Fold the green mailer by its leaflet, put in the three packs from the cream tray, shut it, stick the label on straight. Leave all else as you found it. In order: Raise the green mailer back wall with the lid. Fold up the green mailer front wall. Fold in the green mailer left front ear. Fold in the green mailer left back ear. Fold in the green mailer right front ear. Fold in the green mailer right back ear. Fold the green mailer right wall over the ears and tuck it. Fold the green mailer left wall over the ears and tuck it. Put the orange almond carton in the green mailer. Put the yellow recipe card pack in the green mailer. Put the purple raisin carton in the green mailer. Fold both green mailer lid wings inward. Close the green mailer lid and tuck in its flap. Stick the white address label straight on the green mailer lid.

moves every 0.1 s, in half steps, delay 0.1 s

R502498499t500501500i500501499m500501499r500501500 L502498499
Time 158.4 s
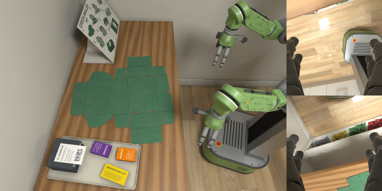C556 R605685439500600500468500405126t518426647i518574647m482574647r482426647e676650445 L571694334500600500532500595126t518574647i518426647m482426647r482574647e643653349

Rt500500499i500513494m500513494r500502500
Rt500514504i500514493m500514493r500515504
R502500501t500523507i500514493m500514493r500515505
Rt500523506i500513492m500513492r500515504
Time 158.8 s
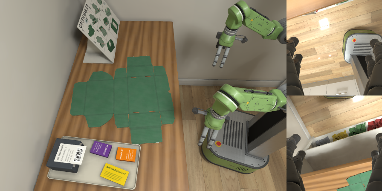C556 R605685439500600500468500405126t518438650i518586641m482586641r482437650e676650445 L571694334500600500532500595126t518574647i518426647m482426647r482574647e643653349

Rt500526503i500513491m500513491r500515503
Rt500529499i500512490m500512490r500515502
Rt500528497i500509492m500509492r500515501
Rt500527495i500506495m500506495r500515501
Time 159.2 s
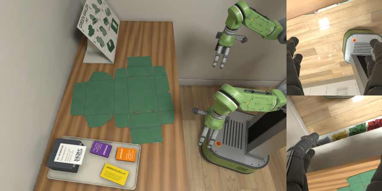C556 R605685439500600500468500405111t518473652i518600631m482600631r482454653e676650445 L571694334500600500532500595126t518574647i518426647m482426647r482574647e643653349

Rt500525492i500503498m500503498r500515500
Rt500524490r500515499
Rt500523487r500515498
Rt500522486r500515498
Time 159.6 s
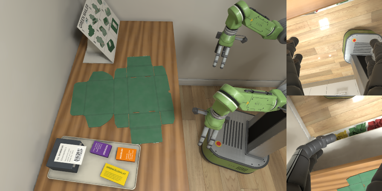C556 R605685439500600500468500405084t518504641i518603628m482603628r482472652e676650445 L571694334500600500532500595126t518574647i518426647m482426647r482574647e643653349

Rt500520483r500514497
Rt500516482r500514497
Rt500511483r500514496
R504498501t500507484r500514495
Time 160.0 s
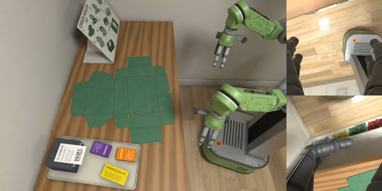C556 R605685439500600500468500405061t518526619i518603628m482603628r482488649e676650445 L571694334500600500532500595126t518574647i518426647m482426647r482574647e643653349

Rt500504488r500513495
Rr500513494
Rt500500496r500513493
Rt500500497r500512493
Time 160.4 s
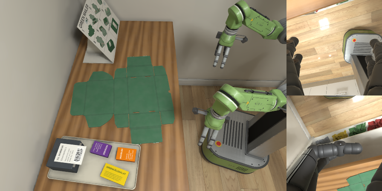C556 R605685439500600500468500405057t518530607i518603628m482603628r482504642e676650445 L571694334500600500532500595126t518574647i518426647m482426647r482574647e643653349

Rr500510493 Lt500500499i500500499m500500499r500500499
Rt500500498r500507494 Lt500494501i500508502m500508502r500492502
Rt500499497r500505495 Lt500477507i500515505m500515505r500485505
Rt500498498r500504496 Lt500477506i500515504m500515504r500485504
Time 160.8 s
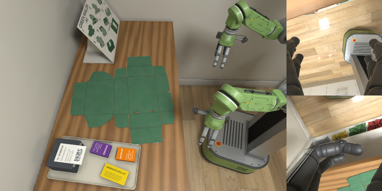C556 R605685439500600500468500405058t518529604i518603628m482603628r482514634e676650445 L571694334500600500532500595118t518566649i518432648m482432648r482568648e643653349

Rr500503496 Lt500477504i500515503m500515503r500485503
Rt500498498r500502496 Lt500476502i500515502m500515502r500485502
Rt500499497r500502496 Lt500477501i500515502m500515502r500485502
Rr500502496 Lt500477499i500515501m500515501r500485501
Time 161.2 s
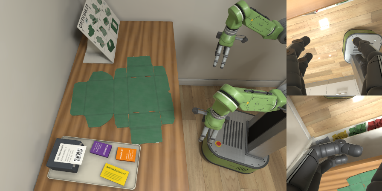C556 R605685439500600500468500405060t518527601i518603628m482603628r482518629e676650445 L571694334500600500532500595068t518535654i518451652m482451652r482549652e643653349

Rt500499497r500502496 Lt500481497i500515500m500515500r500485500
Rt500499497r500502496 Lt500485496i500515499m500515499r500485499
Rt500499497r500501496 Lt500488495i500515499m500515499r500485499
Rt500499498r500501496 Lt500491496i500515498m500515498r500485498
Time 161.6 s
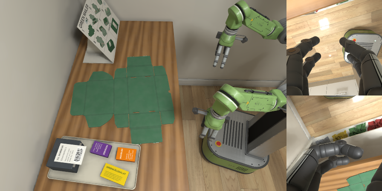C556 R605685439500600500468500405061t518526598i518603628m482603628r482520625e676650445 L571694334500600500532500595029t518513649i518469652m482469652r482531652e643653349

Rt500500498r500501496 Li500514497m500514497r500486497
Rt500500499r500501496 Li500514497m500514497r500486497
Rt500500499r500501496 Li500513497m500513497r500487497
Rr500501496 L504498501i500511497m500511497r500489497
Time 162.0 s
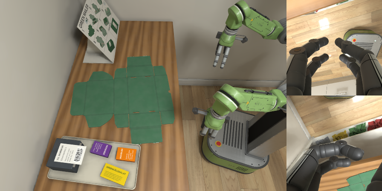C556 R605685439500600500468500405061t518526596i518603628m482603628r482521619e676650445 L571694334500600500532500595007t518508647i518485648m482485648r482515648e643653349

Rr500501496 Li500507498m500507498r500493498
Rr500501496
Rr500501496
Rr500501496
Rt500499500r500500496
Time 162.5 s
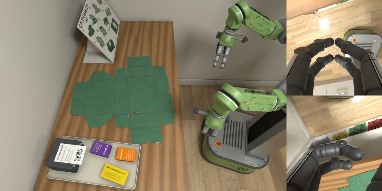C556 R605685439500600500468500405061t518526596i518603628m482603628r482523613e676650445 L571694334500600500532500595000t518508647i518492647m482492647r482508647e643653349

Rt500499499r500500496 B504499505
Rr500500496 B514496519
Rr500500496 B527493537
Rr500500496 B538491553
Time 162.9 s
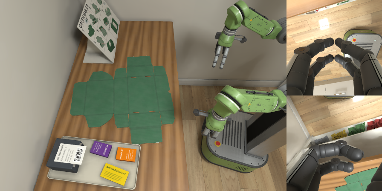C556 R599684437499600500473500404062t518525595i518603628m482603628r482523608e669650447 L571693330499600500527500596000t518508647i518492647m482492647r482508647e641653350

Rr500500496 B545490562
Rr500500496 B548489566
Rr500500496 B545490562
Rr500500496 B537492551
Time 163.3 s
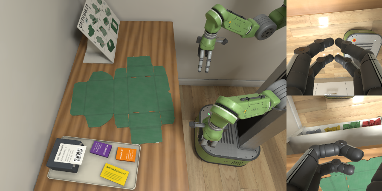C556 R573686431500600500491500400062t518525595i518603628m482603628r482523603e642650452 L565694320500600500509500600000t518508647i518492647m482492647r482508647e632653351

R510496496r500499496 B526494536
Rr500499496 B512497518
Rr500499497
Rr500500498
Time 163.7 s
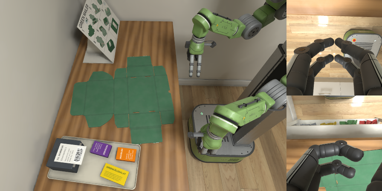C556 R565685426501600500498500400062t518525595i518603628m482603628r482522599e633650453 L565694315500600500502500600000t518508647i518492647m482492647r482508647e630653352

Rr500500499
hold
hold
hold
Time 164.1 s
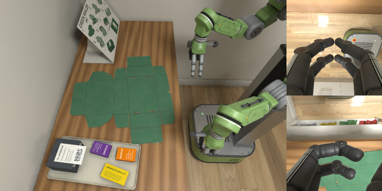C556 R566685426500600500498500400062t518525595i518603628m482603628r482522598e633650452 L565694315500600500502500600000t518508647i518492647m482492647r482508647e629653351

hold
hold
hold
hold
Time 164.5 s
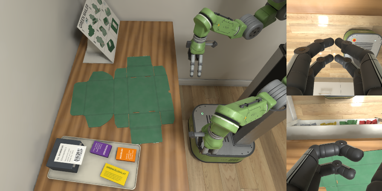C556 R566685426500600500498500400062t518525595i518603628m482603628r482522598e633650452 L565693315500600500502500600000t518508647i518492647m482492647r482508647e629653351

E499505
E496525
E491551
E488568
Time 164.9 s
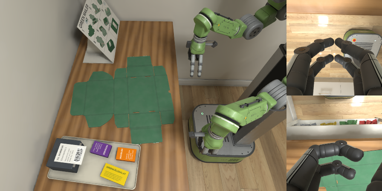C556 R566685426500600500498500400062t518525595i518603628m482603628r482522598e632650452 L565694315500600500502500600000t518508647i518492647m482492647r482508647e629653351

E489563
hold
hold
hold
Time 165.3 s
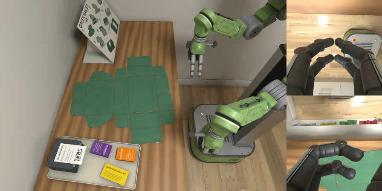C556 R566685426500600500498500400062t518525595i518603628m482603628r482522598e633650452 L565693315500600500502500600000t518508647i518492647m482492647r482508647e629653351

hold
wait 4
L498500504502502502500
L490502510504504504500
L480502520506504508500
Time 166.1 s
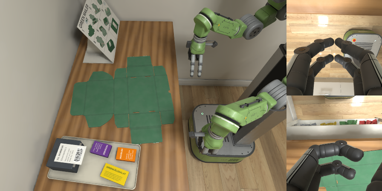C556 R566685426500600500498500400062t518525595i518603628m482603628r482522598e633650452 L564694316499600501503499600000t518508647i518492647m482492647r482508647e629653351

L471504529510508512500
L461504537512510516500
L451506547516512520500e496506500
L443502555518514524500e494502500
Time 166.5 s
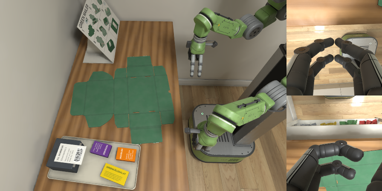C556 R566685426500600500498500400062t518525595i518603628m482603628r482522598e633650452 L557695322491599509509492599000t518508647i518492647m482492647r482508647e628654351

L435500561521518528500e494504500
L427494569523518532500e492506500
L421488576525518536500e490508500
L416480580527518541500e490512500
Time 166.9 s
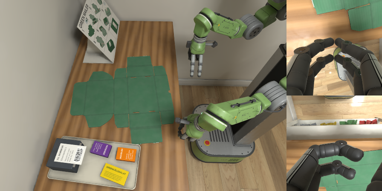C556 R566685426500600500498500400062t518525595i518603628m482603628r482522598e633650452 L542695336474593526524480595000t518508647i518492646m482492646r482508647e626655351

L412472584527518545500e488514500
Re500498500 L410462586527516547500e486514500
L408450584527514551500e486512502
L408442580527510555500e486514502
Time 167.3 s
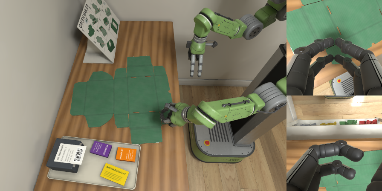C556 R566685426500600500498500400062t518525595i518603628m482603628r482522598e633650452 L522688354452575546543474586000t518508647i518492646m482492646r482508647e622658351

L409434574527506555500e484516504
L411426566527500557500e482514504
Re498498500 L413422554525494558500e482514506
L417422540523486556500e482512506
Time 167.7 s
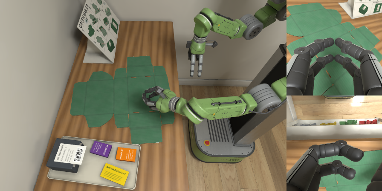C556 R566685426500600500498500400062t518525595i518603628m482603628r482522598e633650452 L502673369431541559555478580000t518508647i518492646m482492646r482508647e618660352

L420424526521480552500e480514508
L426432511519474548500e480516508
L432440497519468544500e480514510
L436448483519462538500e478512512
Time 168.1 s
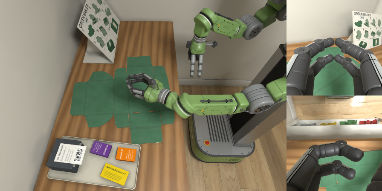C556 R566685426500600500498500400062t518525595i518603628m482603628r482522598e633651452 L484657374414506551550485585000t518508647i518492646m482492646r482508646e613663354

L439450469523456530500e474510513
L441454457528452521500e468508515
L447472449530450511500e466504515
L453496447530450501500
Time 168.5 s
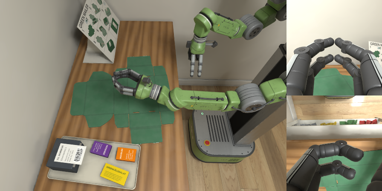C556 R566685426500600500498500400062t518525595i518603628m482603628r482522598e633651452 L471647366404482522526476594000t518508647i518492646m482492646r482508646e607664356

L459522451530452489500e464502519
L465546461528454479500e464498521
L473572475525460467500e464496523
L484586488525464461500e466496523
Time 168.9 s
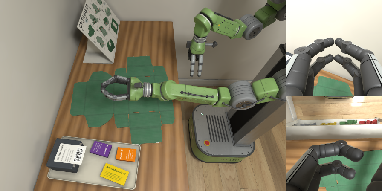C556 R566685426500600500498500400062t518525595i518603628m482603628r482522598e633651452 L462654355401491486491457590000t518508647i518492646m482492646r482508646e600664360

L496596496525470455500e468492523
L507578468535466459500e470490511
L519550434545462469500e472488499
L526534421550460475500e474486489
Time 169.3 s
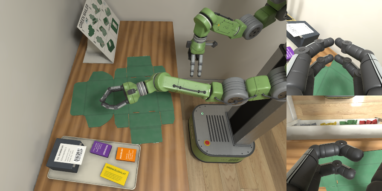C556 R566685426500600500498500400062t518525595i518603628m482603628r482522598e633651452 L461672350409523465458445573000t518508647i518492646m482492646r482508646e594663362

L533534435550462475500e476486488
L533532453546466477500e476486488
L533530469544472477500e478486488
L534526481542476479500e482484488
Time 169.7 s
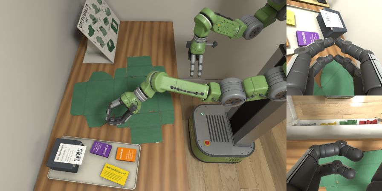C556 R566685426500600500498500400062t518525595i518603628m482603628r482522598e633651452 L468681337426551457434435538000t518508647i518492646m482492646r482508646e590660360

Re498498500 L530520491538478481500e480486488
L528518499536482483500e484488490
L526514503532486485500e486488490
L524510508528488485500e486490492
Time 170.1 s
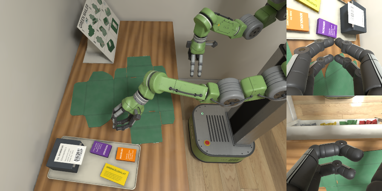C556 R566685426500600500498500400062t518525595i518603628m482603628r482522598e633650452 L474686336439571464422438510000t518508647i518492646m482492646r482508646e588658357

L520506510522490488500e486492494
L516502508518494492500e492492494
Re498498500 L512502508514496494500e492496494
L508500506510496496500
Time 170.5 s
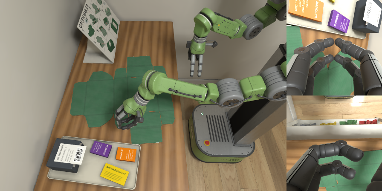C556 R566685426500600500498500400062t518525595i518603628m482603628r482522598e633650452 L478688338447580473418444496000t518508647i518492646m482492646r482508646e586657356

L506500504
L504498502502500498500
hold
hold
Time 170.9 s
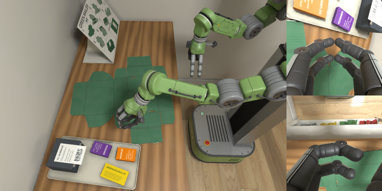C556 R566685426500600500498500400062t518525595i518603628m482603628r482522598e633650452 L479688338449582475416446493000t518508647i518492646m482492646r482508646e586657356

hold
R484498508502500502500 Lt500496499i500504500m500504500r500496500
R462496519504498506500 Lt500495498i500505498m500505498r500495498
R437492531506498508500 Lt500488494i500516492m500516492r500484492
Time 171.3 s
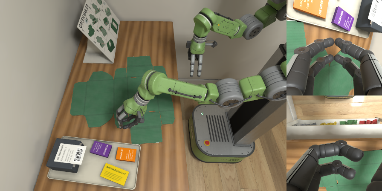C556 R563685427499600501498501400062t518525595i518603628m482603628r482522598e630650452 L479688338449582475416446493000t518507647i518493647m482493647r482507647e586657356

R417490542506498510500 Lt500486493i500519490m500519490r500481490
R409490546508496512500 Lt500494498i500508497m500508497r500492497
R407490546508496514500 Lt500498499i500503499m500503499r500497499
R407488546508496514500
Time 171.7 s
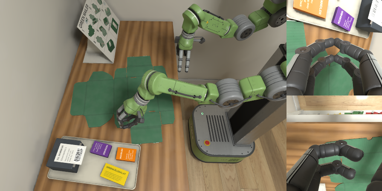C556 R546684435493600506500506400062t518525595i518603628m482603628r482522598e618651450 L479688338449582475416446493000t518505646i518494646m482494646r482506646e586657356

R407488546508496514500 Lm500503498r500497498
R407488546510496514500
R407490546510498516500
R407494546508498516500
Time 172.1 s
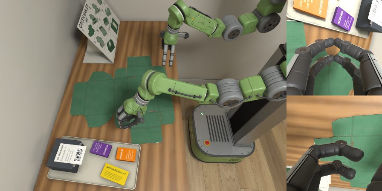C556 R525681445484598512502512401062t518525595i518603628m482603628r482522598e603651450 L479688338449582475416446493000t518506646i518493646m482494646r482506646e586657356

R409498546506498518500
R409502546504498518500e452496511 Lt500498499
R409506546504500520500e454496513 Le498494500
R407508546502500522500
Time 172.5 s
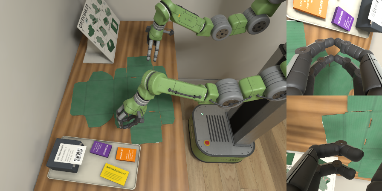C556 R505682455474595516501517401062t518525595i518603628m482603628r482522598e592649452 L479688338449582475416446493000t518506646i518493646m482494646r482506646e586656356

R407508546502500522500
R409508544502498522500 L502498500
R409510546504498522500
R409510546504500522500
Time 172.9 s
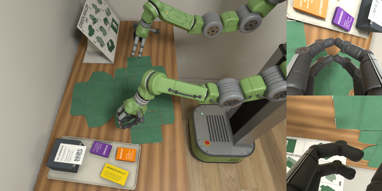C556 R485684464462591518499519402062t518525595i518603628m482603628r482522598e582648455 L479688338449582475416446493000t518506646i518493646m482494646r482506646e586656356

R413508542502500520500
R429506533502500516500
R450504525502500514500
R476502512
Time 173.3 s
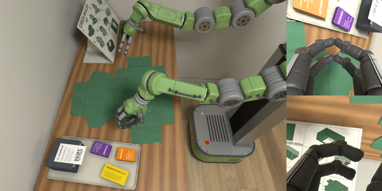C556 R467686473452585520496521402062t518525595i518603628m482603628r482522598e574643458 L479688338449582475416446493000t518506646i518493646m482494646r482506646e586656356

hold
R502498500
hold
L502500500
